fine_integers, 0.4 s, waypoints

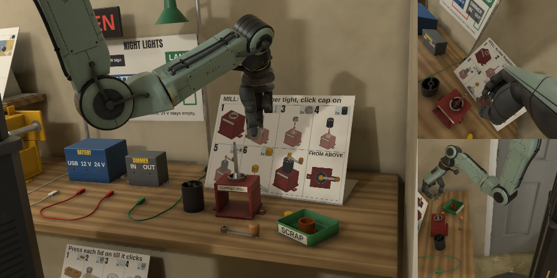R 541 -114 229, 0 -1 -100, 87 50 0, 28, tips 20 31 148, 31 78 150, 8 78 149, -14 51 67. Camera -367 -731 494, 74 63 -25, 63 -77 -8
54081,-11371,22943,15728,27160,-79,2800,1952,3124,14799,3078,7828,14960,813,7838,14916,-1357,5079,6742

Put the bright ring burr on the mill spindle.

51658,-6812,21800,16625,26746,22,1353,2340,6908,13301,2789,5824,14265,732,6035,14095,-1355,5057,6777
